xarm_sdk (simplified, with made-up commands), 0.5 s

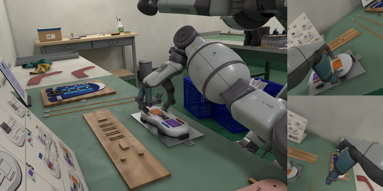R 653 -171 440, 0 0 -100, 100 0 0, 119, tips 21 -14 152, 30 130 154, 6 130 155. L 583 44 43, 4 1 -100, -97 -22 -4, 35, tips 21 -21 142, 22 -98 144, 9 -54 91. Camera 795 776 351, -21 -92 -32, -97 24 -7
right.set_servo_cartesian([652.9, -171.4, 439.9, 179.9, -0.2, 90.0])
right.set_gripper_position(850)
right.move_thumb(21.3, -13.6, 151.9)
right.move_index(30.0, 129.6, 153.6)
right.move_middle(5.7, 130.2, 154.5)
left.set_servo_cartesian([583.3, 43.5, 43.5, -177.8, -0.1, -77.3])
left.set_gripper_position(247)
left.move_thumb(20.5, -21.0, 142.1)
left.move_index(22.4, -98.2, 144.2)
left.move_middle(8.8, -53.7, 91.3)

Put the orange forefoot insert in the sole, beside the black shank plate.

right.set_servo_cartesian([654.2, -171.4, 439.0, 179.9, -0.2, 90.0])
left.set_servo_cartesian([577.4, 76.7, 106.7, -178.1, 0.1, -77.3])
left.set_gripper_position(282)
left.move_thumb(21.4, -16.3, 143.7)
left.move_index(22.0, -98.2, 145.2)
left.move_middle(8.8, -54.2, 92.4)
